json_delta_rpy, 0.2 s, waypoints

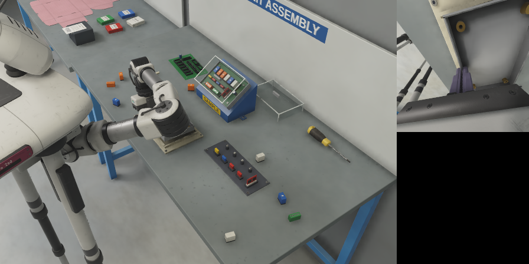R 572 -34 53, -11 -24 -96, 94 -33 -3, 2. Base. Camera -196 -886 1044, 57 46 -68, 62 -78 -1

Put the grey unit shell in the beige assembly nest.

{"arm": {"position": {"x": -0.4, "y": -1.0, "z": -14.0}, "rotation": {"roll": -0.1, "pitch": -0.2, "yaw": 0.0}, "grip": 0.00}}
